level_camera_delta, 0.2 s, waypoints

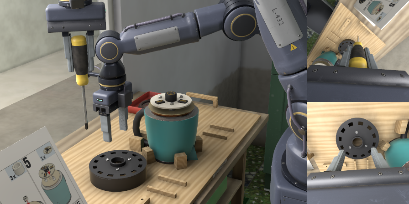R -107 508 1058, 1 100 0, 48 0 87, 64. L -151 274 884, 1 100 -1, -99 1 -11, 29. Base. Camera 652, -1 38 93, 100 2 0

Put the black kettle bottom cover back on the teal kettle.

R499539499499500500500 L500500500500500500471 B500500500
